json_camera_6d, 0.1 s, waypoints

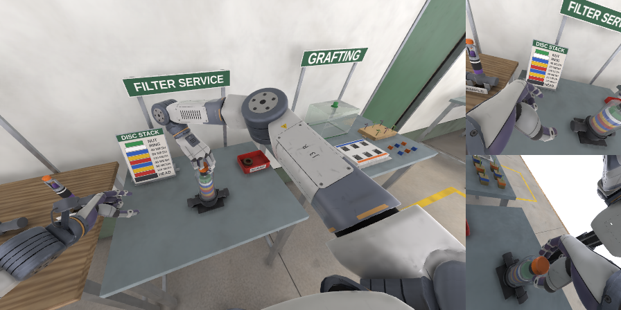R -112 41 585, 0 76 65, 82 37 -43, 46, tips 15 16 124, 24 77 126, 6 77 126, -10 40 66, -21 40 60. L -338 157 516, 59 17 79, 63 51 -58, 49, tips 15 -3 124, 15 -90 126, 6 -43 74, -10 -40 66, -21 -39 60. Base. Camera 649, 0 -76 -65
{"right": {"position": [-0.112, 0.041, 0.585], "rotation": [0.567, -0.540, 0.622, 0.824, 0.368, -0.431], "gripper": 0.046, "thumb": [0.015, 0.016, 0.124], "index": [0.024, 0.077, 0.126], "middle": [0.006, 0.077, 0.126], "ring": [-0.010, 0.040, 0.066], "little": [-0.021, 0.040, 0.060]}, "left": {"position": [-0.338, 0.157, 0.516], "rotation": [0.501, -0.843, -0.196, 0.632, 0.511, -0.582], "gripper": 0.049, "thumb": [0.015, -0.003, 0.124], "index": [0.015, -0.090, 0.126], "middle": [0.006, -0.043, 0.074], "ring": [-0.010, -0.040, 0.066], "little": [-0.021, -0.039, 0.060]}, "base": [0.000, 0.000, 0.000]}

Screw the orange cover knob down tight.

{"right": {"position": [-0.113, 0.041, 0.585], "rotation": [0.585, -0.532, 0.613, 0.811, 0.379, -0.445], "gripper": 0.026, "thumb": [0.015, 0.027, 0.124], "index": [0.024, 0.069, 0.125], "middle": [0.006, 0.069, 0.125], "ring": [-0.010, 0.040, 0.066], "little": [-0.021, 0.040, 0.059]}, "left": {"position": [-0.338, 0.158, 0.516], "rotation": [0.494, -0.846, -0.198, 0.633, 0.507, -0.585], "gripper": 0.048, "thumb": [0.015, -0.002, 0.124], "index": [0.015, -0.091, 0.125], "middle": [0.006, -0.043, 0.074], "ring": [-0.010, -0.040, 0.066], "little": [-0.021, -0.039, 0.060]}, "base": [0.000, 0.000, 0.000]}
